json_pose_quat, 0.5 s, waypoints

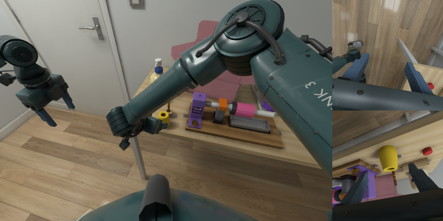R 477 24 107, 61 -34 -71, 47 88 -1, 82. L 461 330 180, 0 0 -100, 96 -28 0, 74. Base. Head -3 44. Camera 111 -3 521, 71 -4 -70, -5 -100 0
{"right": {"position": [0.477, 0.024, 0.107], "rotation": [0.366, 0.225, 0.898, -0.096], "gripper": 0.082}, "left": {"position": [0.461, 0.330, 0.180], "rotation": [0.002, -0.801, -0.599, 0.001], "gripper": 0.074}, "base": [0.000, 0.000, 0.000], "head": [-0.049, 0.774]}

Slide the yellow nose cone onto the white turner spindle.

{"right": {"position": [0.548, -0.014, 0.022], "rotation": [0.369, 0.220, 0.898, -0.095]}, "left": {"position": [0.461, 0.330, 0.179]}}
